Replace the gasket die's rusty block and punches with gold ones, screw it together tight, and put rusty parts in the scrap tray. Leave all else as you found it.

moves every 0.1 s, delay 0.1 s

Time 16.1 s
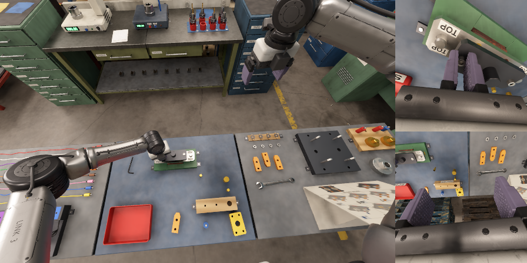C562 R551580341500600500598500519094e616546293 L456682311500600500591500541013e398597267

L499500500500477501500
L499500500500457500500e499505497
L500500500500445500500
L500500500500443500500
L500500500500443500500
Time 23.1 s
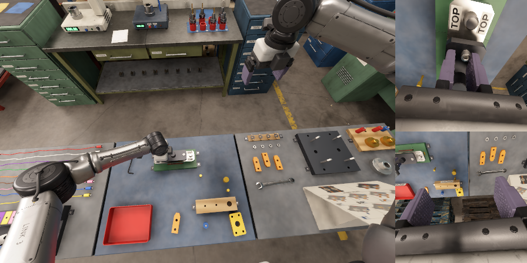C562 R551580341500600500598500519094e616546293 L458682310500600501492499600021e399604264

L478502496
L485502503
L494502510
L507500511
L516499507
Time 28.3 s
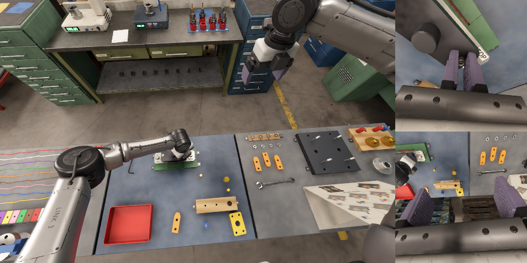C562 R551580341500600500598500519094e616546293 L483682313500600500567500575012e419603276

L500500500500444500500e498510495
L500500500500447500500
L500500500500466500500
L500500500500487500500
L500500500500498500500
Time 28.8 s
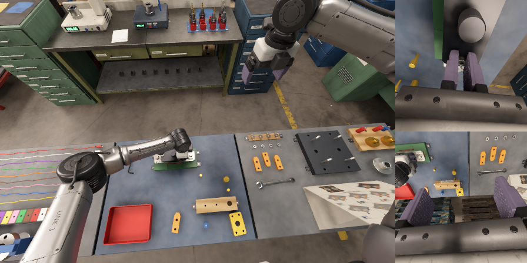C562 R551580341500600500598500519094e616546293 L483682313500600500492500600012e418608273

hold
L500500500500500500510
L500500499500500500507
hold
hold
L500501500
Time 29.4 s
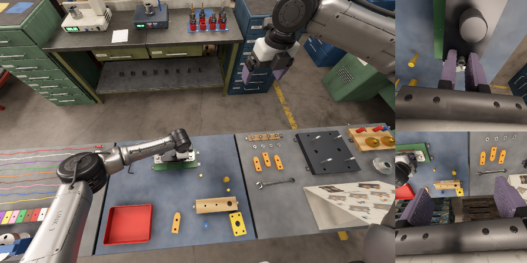C562 R551580341500600500598500519094e616546293 L483682313500600500491500600021e418608273

hold
L500500500
L500500496
L499500493
L492500494
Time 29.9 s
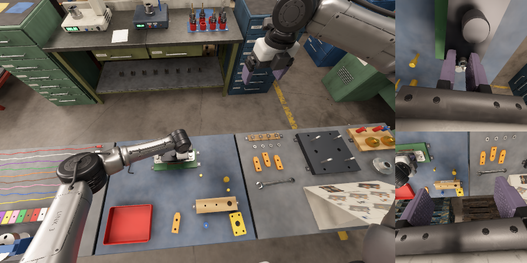C562 R551580341500600500598500519094e616546293 L483682312500600500492500600020e417608273

L486500496
L486501503
L493501510
L506500511
L516499507
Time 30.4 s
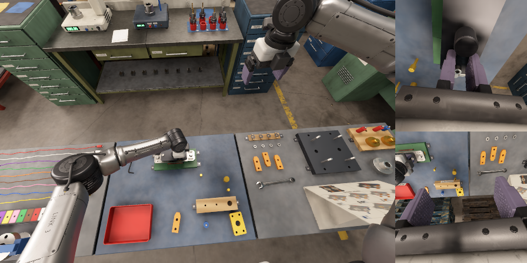C562 R551580341500600500598500519094e616546293 L479682314500600499492500600021e415607272

L521499505
L522499504
L515499496e508499503
L506499490
L492500489
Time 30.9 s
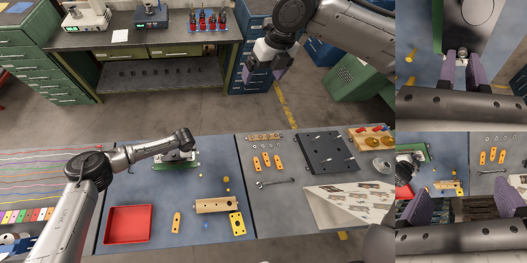C562 R551580341500600500598500519094e616546293 L487682313500600500492500600019e421608274

L484500493
L479501494
L479501496
L485502503
L494502510
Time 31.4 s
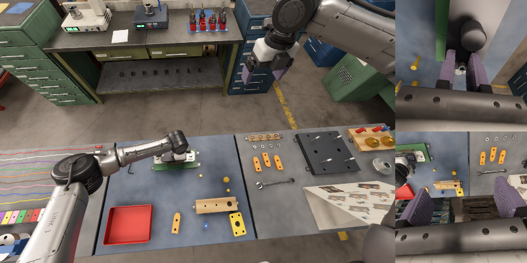C562 R551580341500600500598500519094e616546293 L480682312500600501492499600020e415607272

L507500511
L516499507
L522499505
L521499504
L514498496
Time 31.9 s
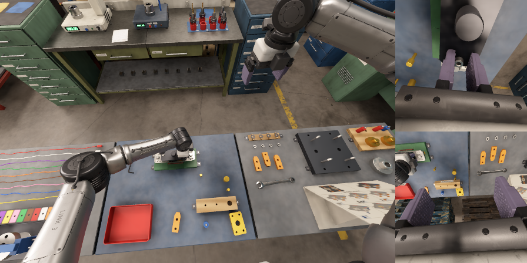C562 R551580341500600500598500519094e616546293 L485682314500600499492501600021e419608274

L505499489
L493500489
L484501493e485496496
L479501494
L478502496
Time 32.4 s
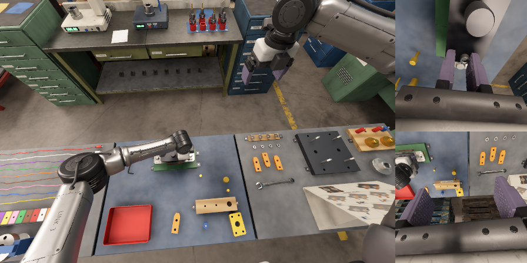C562 R551580341500600500598500519094e616546293 L484682312500600501492499600021e418608273

L485502503
L494501510
L507500511
L516499507
L522499505
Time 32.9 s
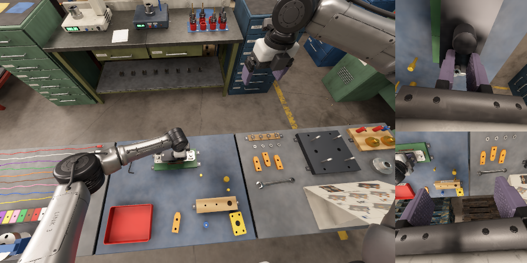C562 R551580341500600500598500519094e616546293 L481682314500600499492501600021e416607272

L521499504
L515499496
L506499490
L493500489
L483501493
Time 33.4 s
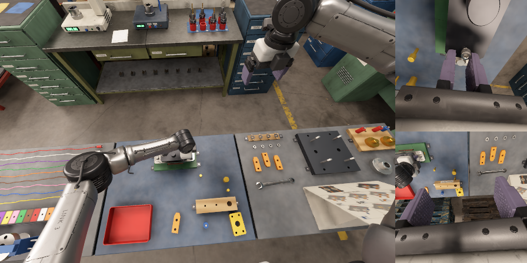C562 R551580341500600500598500519094e616546293 L487682312500600500492500600021e421609274

L479501494
L479501496e484495496
L486501503
L494502510
L506500511
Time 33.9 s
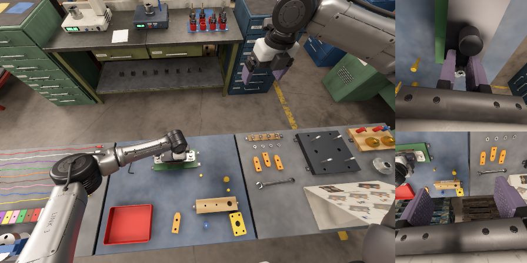C562 R551580341500600500598500519094e616546293 L479682313500600500492500600019e414607272

L516499506
L521499505
L522499505
L514499504
hold
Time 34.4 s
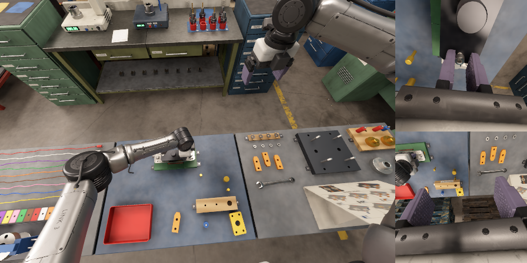C562 R551580341500600500598500519094e616546293 L487682315500600499492501600021e421608274

hold
L500499503
L500499502
L500499495
L499499489
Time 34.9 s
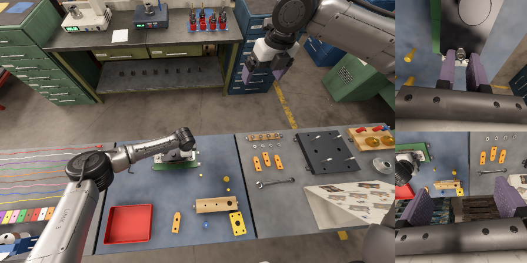C562 R551580341500600500598500519094e616546293 L487682314500600499491501600020e422608274

L492500489
L485501493
L479501494
L478501496
L485501503e492495499
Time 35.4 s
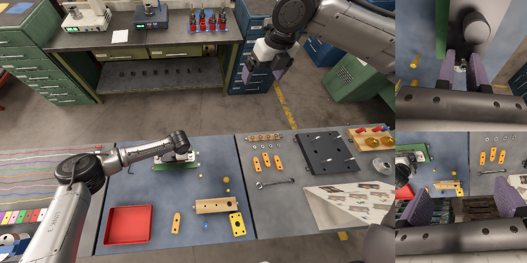C562 R551580341500600500598500519094e616546293 L482682312500600501492499600021e416608272

L494502510e502496503
L507500511e511498506
L516499506
L522499505
L520499503
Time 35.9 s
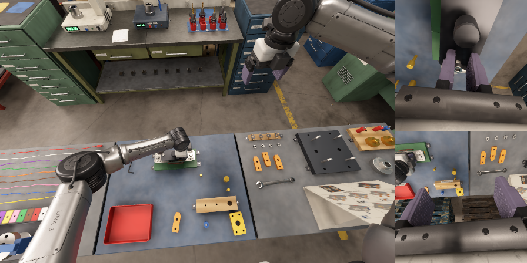C562 R551580341500600500598500519094e616546293 L483682314500600499492501600020e418607273

L513499496
L504499489
L493500489
L484501494
L481501495
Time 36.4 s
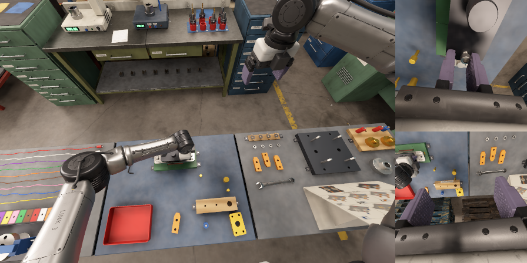C562 R551580341500600500598500519094e616546293 L485682312500600500492500600020e419608273

L481501496
L487501503
L496501510
L507500511
L515499506
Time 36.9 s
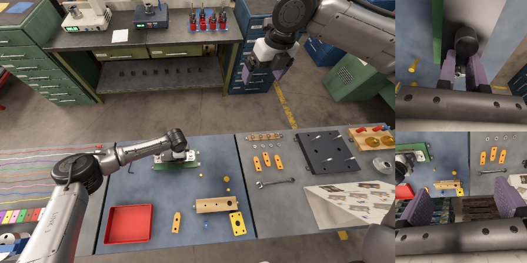C562 R551580341500600500598500519094e616546293 L479682314500600500491500600020e415607272

L512499500
L505499496
hold
hold
L501500499
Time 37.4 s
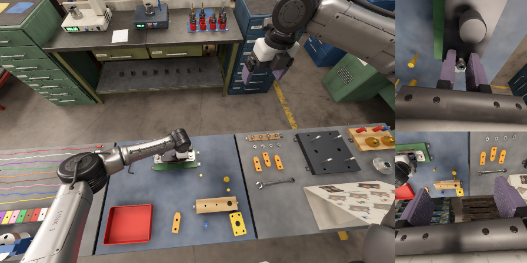C562 R551580341500600500598500519094e616546293 L483682313500600500491500600019e418608273

hold
L500500500500500500540
L500500500500500500540
L500500500500500500540
L500500500500500500540
L500500500500500500540
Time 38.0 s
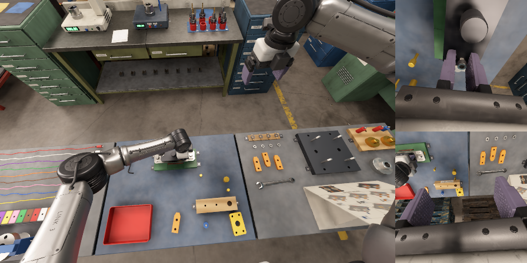C562 R551580341500600500598500519094e616546293 L483682313500600500491500600022e418608273

L500500500500500500540
L500500500500500500537
hold
hold
hold
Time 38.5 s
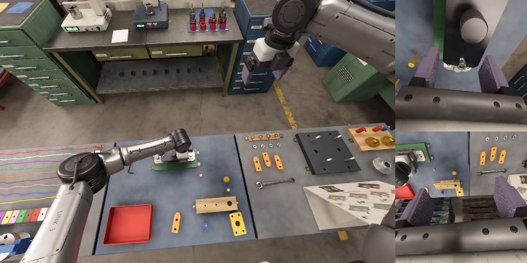C562 R551580341500600500598500519094e616546293 L483682313500600500491500600067e418608273

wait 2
L498500500
L491500499e493496499
L482501499e486495497
L476503499
L475506498
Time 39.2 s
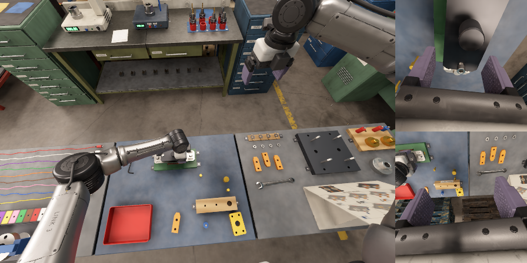C562 R551580341500600500598500519094e616546293 L480682313500600500491500600073e415607272

L478507497
L482508498
L490505499
hold
hold
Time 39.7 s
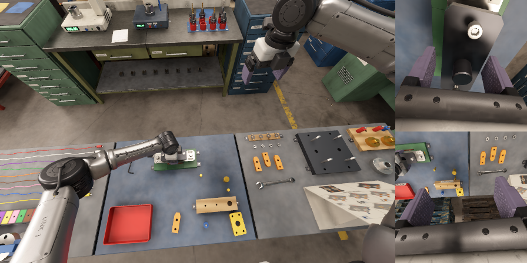C562 R551580341500600500598500519094e616546293 L470685312500600500491500600073e408607269

L500500501500500500460
L500500500500500500460
L500500500500500500460
hold
hold
L500500500500500500460
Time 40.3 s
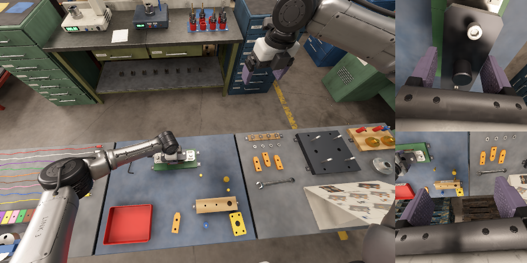C562 R551580341500600500598500519094e616546293 L470685312500600500491500600063e408607269

L500500500500500500460
L500500500500500500490
L500499500500500500490
L500497500500500500490
L500494500
L500490501
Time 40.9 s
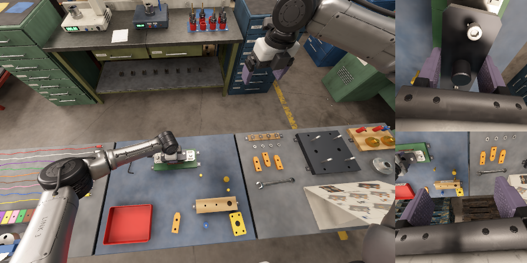C562 R551580341500600500598500519094e616546293 L469685312500600500491500600056e408607269

L500487502
L500483501
L500476499
L498473491
L496475480
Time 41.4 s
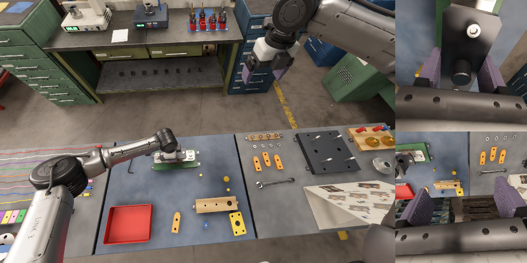C562 R551580341500600500598500519094e616546293 L469677311500600500491500600056e406604269

L493488464e478494488
L491501453e477500483
L489508447e477506479
L489509448e479508478
L490510450e481509478
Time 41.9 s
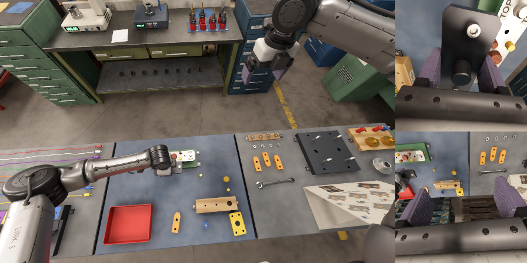C562 R551580341500600500598500519094e616546293 L465675290500600500491500600056e395603262

L491514454e485510479
L493522465e492514482
L495529477e499516487
L498528489e503515492
L500520497e505511497
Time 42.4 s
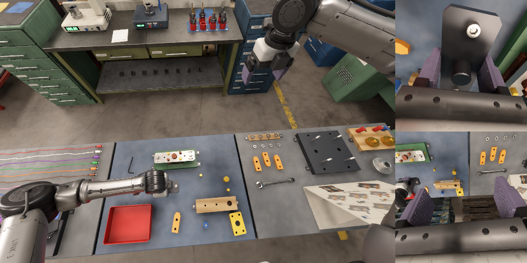C562 R551580341500600500598500519094e616546293 L461688271500600500491500600056e388609252

L500509501e503505499
Le501501500
hold
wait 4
L499497501
hold
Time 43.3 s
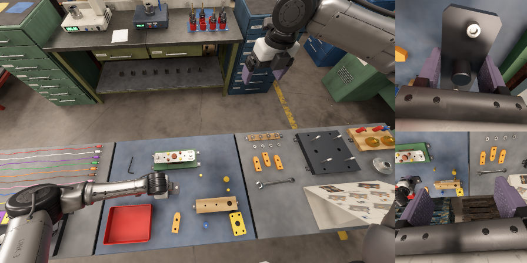C562 R551580341500600500598500519094e616546293 L462692271500600500491500600056e390612251

hold
hold
L500506500
L500514500
L500518500
L500516500
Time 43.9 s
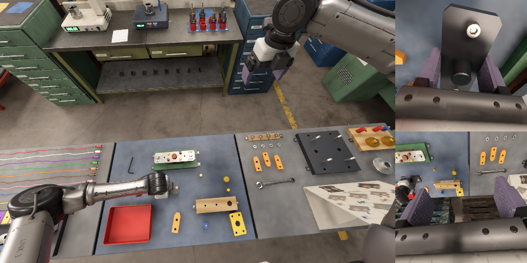C562 R551580341500600500598500519094e616546293 L461695271500600500491500600056e390614250

L500514501
L500512500
L500511500
L499509500
L499505501
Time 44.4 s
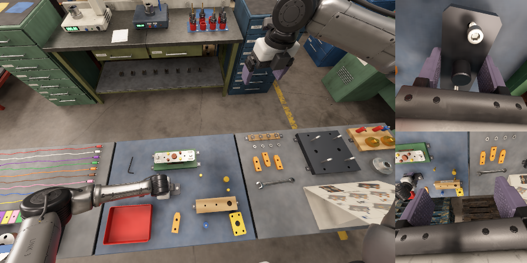C562 R551580341500600500598500519094e616546293 L461704271500600500491500600056e393618249

L500500501
hold
hold
L500500500500500500514
hold
hold
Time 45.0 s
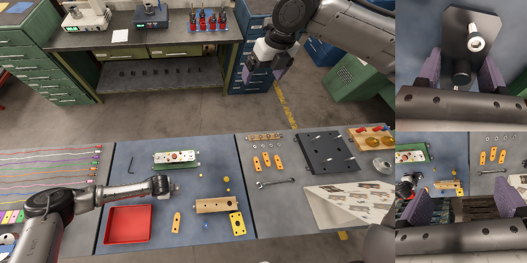C562 R551580341500600500598500519094e616546293 L461706271500600500491500600056e394619249

hold
hold
hold
L500495500
L500486500e496491504
L500477500
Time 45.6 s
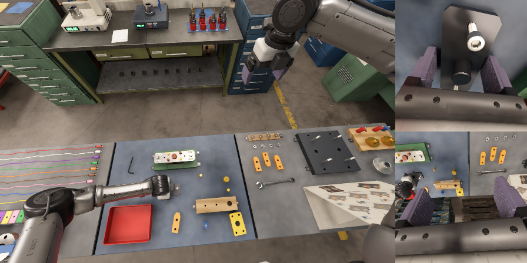C562 R551580341500600500598500519094e616546293 L461705271500600500491500600070e394619249

L500473500
L499470503
L500468507
L500471519
L499478534
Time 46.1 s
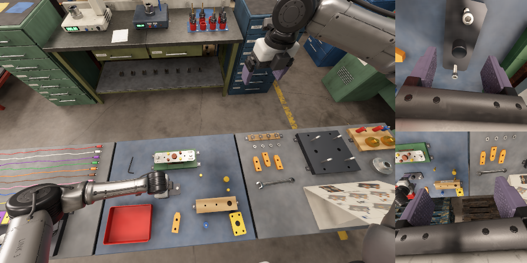C562 R551580341500600500598500519094e616546293 L461691272500600500491500600070e390612251

L499483546
L499485550
L499486549e512485520
L499487546
L499489539
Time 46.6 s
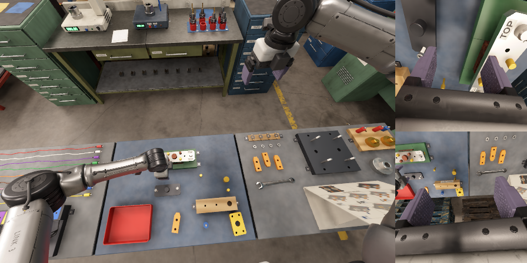C562 R551580341500600500598500519094e616546293 L461681294500600500491500600070e393604260

L500492528
L499496516
L500498507
hold
hold
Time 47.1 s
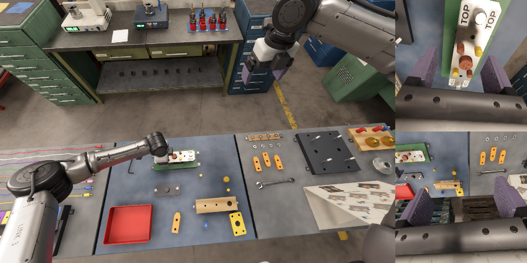C562 R551580341500600500598500519094e616546293 L461678307500600500492500600070e397602265

hold
hold
hold
L500501499
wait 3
L500500500500500500460
L500500500500500500460
L500500500500500500460
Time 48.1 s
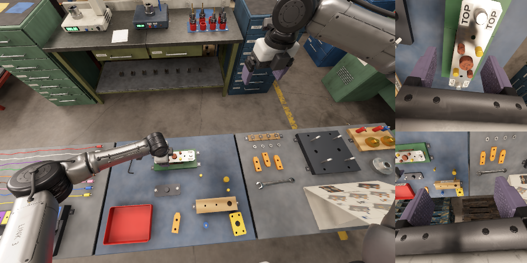C562 R551580341500600500598500519094e616546293 L461678307500600500491500600070e397602265

L500500500500500500460
L500500500500500500464
hold
hold
hold
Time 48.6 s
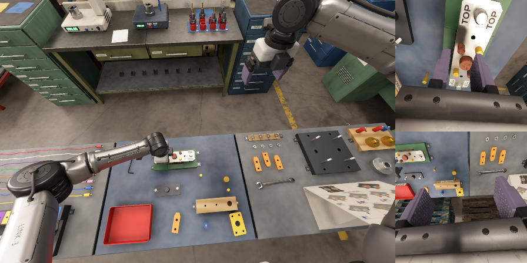C562 R551580341500600500598500519094e616546293 L461678307500600500491500600028e397602265

L500501500
L500507500
L500514500
L500519500
L500520500
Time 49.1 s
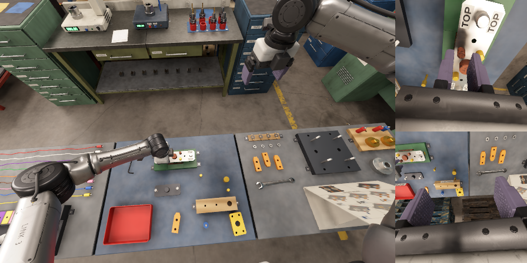C562 R551580341500600500598500519094e616546293 L461682307500600500491500600024e398603264

L500518500
L500515500
L500509500
hold
hold
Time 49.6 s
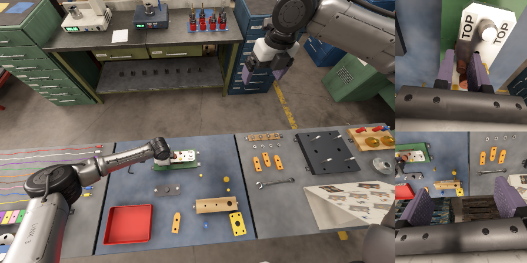C562 R551580341500600500598500519094e616546293 L461689307500600500491500600024e401608264

hold
hold
hold
L500499501
hold
hold
hold
L500500500500500500476
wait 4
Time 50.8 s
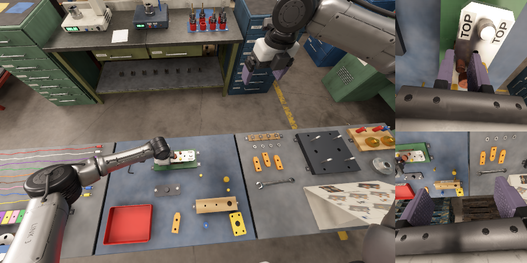C562 R551580341500600500598500519094e616546293 L461689307500600500491500600024e401608264

hold
hold
hold
L500498499
L500490499
L500480500
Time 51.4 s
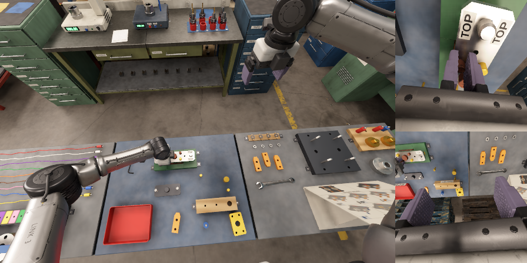C562 R551580341500600500598500519094e616546293 L461689307500600500491500600013e401608264

L499472499e491483503
L498469494
L492475479
L485485464
L480494453
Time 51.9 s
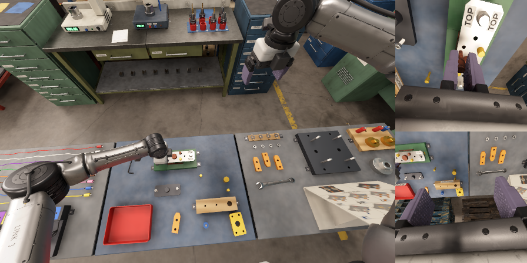C562 R551580341500600500598500519094e616546293 L459676304500600500491500600013e394600263

L479499450500501500500
L479501448
L479501448e472496468
L479500448e474495467
L478501448e475495464
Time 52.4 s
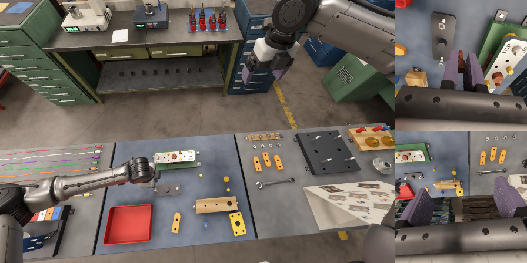C562 R551580341500600500598500519094e616546293 L449674278500600501492499600013e379599247

L478501448499501500500
L479502450
L481509455
L485518463
L491522477
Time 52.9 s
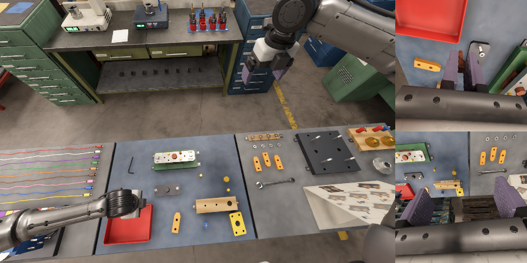C562 R551580341500600500598500519094e616546293 L438676252500600500493500600013e367597227

L496520491
L500512499
hold
L500500500
hold
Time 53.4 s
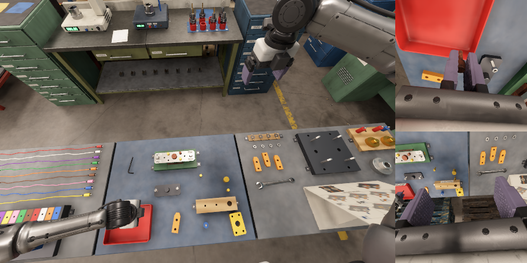C562 R551580341500600500598500519094e616546293 L435684245500600500493500600013e366600223

L500501500
L500507500
L500515500
L501520500
L501522500
L501520500
